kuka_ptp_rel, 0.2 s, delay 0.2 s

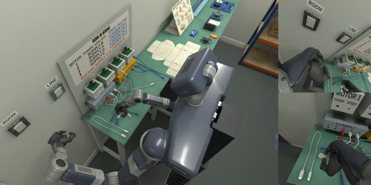R joints -10 5 -16 104 3 -75 44, 427 -3 99, -12 43 -89, 97 -13 -20, 4, tips 18 33 107, 18 60 109, 6 45 63, -10 43 56, -22 42 51. L joints 57 46 -20 92 74 -100 41, 496 315 371, 8 -87 -48, -94 -23 26, 11, tips 17 -28 106, 17 -66 108, 7 -43 74, -10 -40 66, -21 -39 60. Torso joints 666. Base. Camera 30 464 1216, 28 -51 -81, -86 -51 2

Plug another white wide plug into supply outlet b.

R: PTP_REL {A1 -3.13, A2 2.47, A3 -1.20, A4 -2.42, A5 -7.99, A6 -3.71, A7 16.79}
R: GRIP(0.0)
R: SET_thumb({thumb_x -0.2, thumb_y -1.2, thumb_z 0.5})
R: SET_index({index_x -0.1, index_y 1.4, index_z 1.2})
L: GRIP(11.1)
